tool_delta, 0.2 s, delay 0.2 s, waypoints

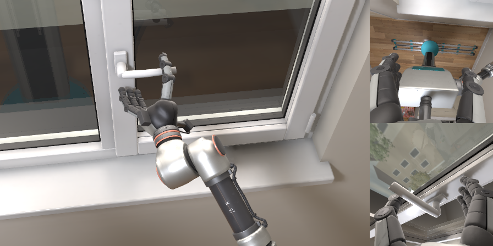R -44 992 840, -31 -11 94, -57 81 -10, 114, tips 0 -67 145, 23 65 146, 0 65 146, -23 65 146. L -378 761 492, 0 100 0, 99 0 15, 126, tips 0 76 145, 23 -74 147, 0 -74 147, -23 -74 147. Camera 2381, 3 81 59, 100 -4 0

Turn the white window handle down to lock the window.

R517528502499502507499t500500499i500500501m500500501r500500501 L495494500
